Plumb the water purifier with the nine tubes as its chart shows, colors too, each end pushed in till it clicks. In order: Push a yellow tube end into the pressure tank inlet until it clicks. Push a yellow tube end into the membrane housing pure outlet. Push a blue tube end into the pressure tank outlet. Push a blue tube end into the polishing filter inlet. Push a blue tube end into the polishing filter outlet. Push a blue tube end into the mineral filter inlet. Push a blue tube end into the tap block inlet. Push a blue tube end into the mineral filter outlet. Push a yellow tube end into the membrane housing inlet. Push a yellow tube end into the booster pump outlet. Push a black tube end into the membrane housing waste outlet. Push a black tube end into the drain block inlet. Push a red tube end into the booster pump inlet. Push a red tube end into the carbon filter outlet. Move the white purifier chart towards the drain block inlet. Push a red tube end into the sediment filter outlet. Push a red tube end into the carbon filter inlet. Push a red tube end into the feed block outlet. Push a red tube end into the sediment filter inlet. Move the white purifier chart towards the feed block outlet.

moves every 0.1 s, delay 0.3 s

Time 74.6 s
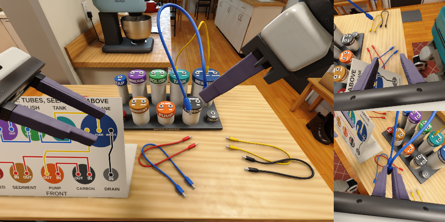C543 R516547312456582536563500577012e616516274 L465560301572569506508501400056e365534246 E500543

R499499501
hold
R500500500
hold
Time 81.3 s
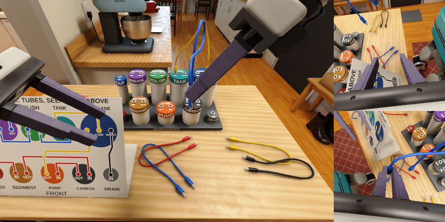C543 R511547311449585511552521583012e611518281 L465560301572569506508501400056e365534246 E500543

hold
hold
hold
hold
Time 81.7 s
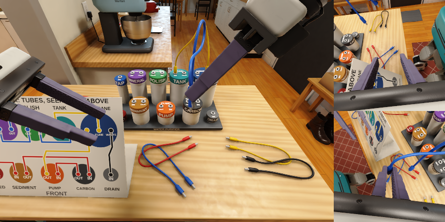C543 R511547311449585511552521583012e611518281 L465560301572569506508501400056e365534246 E500543

hold
hold
hold
hold
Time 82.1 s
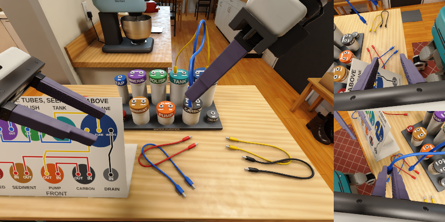C543 R511547311449585511552521583012e611518281 L465560301572569506508501400056e365534246 E500543

hold
hold
hold
hold
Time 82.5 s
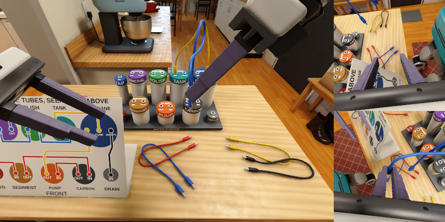C543 R511547311449585511552521583012e611518281 L465560301572569506508501400056e365534246 E500543

hold
hold
hold
hold
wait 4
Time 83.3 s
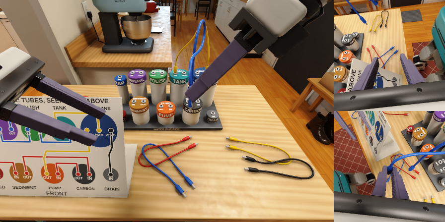C543 R511547311449585511552521583012e611518281 L465560301572569506508501400056e365534246 E500543

hold
hold
hold
hold
hold
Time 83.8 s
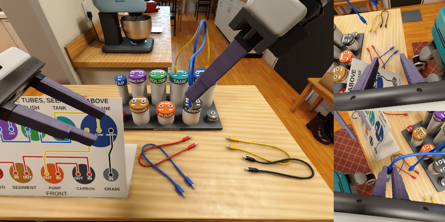C543 R511547311449585511552521583012e611518281 L465560301572569506508501400056e365534246 E500543

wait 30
L509501506498500500486
L520502513496500499500
L532502520493500499500
L540503525492499499500
L544503528492499499500e531492549
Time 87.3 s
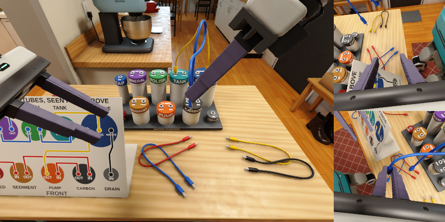C543 R511547311449586511552521583012e611518281 L468561303572569504508498400056e366534249 E500543

L545502529492499499500e535491546
L544502528492499499500e538496543
L543503527492499499500e539500538
L540504523493499499500e539499532
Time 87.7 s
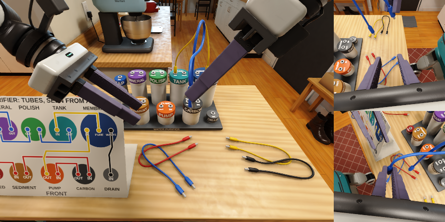C543 R511547311449586511553521583012e611518281 L485562314573568496508485401042e376531269 E500543

L536504518495499499500e533501524
L529504511498499499500e523500515
L523506505
L517505502
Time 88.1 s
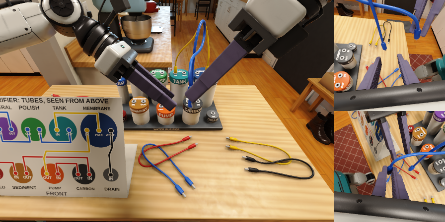C543 R511547311449586511552521583012e611518281 L504563325574567487507473404042e394530287 E500543

L512503501
L506502500
hold
hold
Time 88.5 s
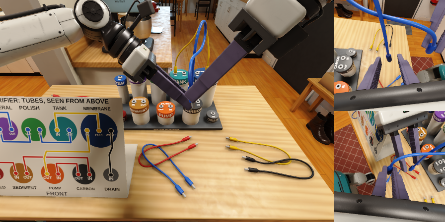C543 R511548311449585511552521583012e611518281 L513566328574566487508472404042e402530292 E500543

L499499500500500500460
L500499500500500500460
L500500501500500500460
hold
